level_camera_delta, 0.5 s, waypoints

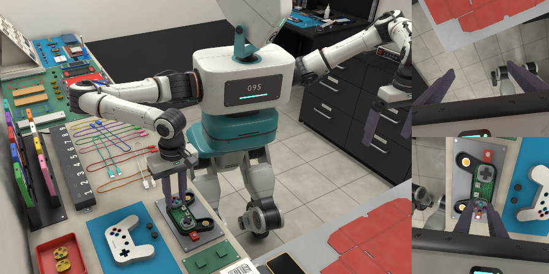R -86 713 703, 0 100 0, -87 0 -49, 31. L 540 591 842, 0 100 0, -96 0 -29, 128. Base. Camera 766, 0 57 82, 100 0 0

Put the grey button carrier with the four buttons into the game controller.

R500513500500500500496 L500500500 B500500500
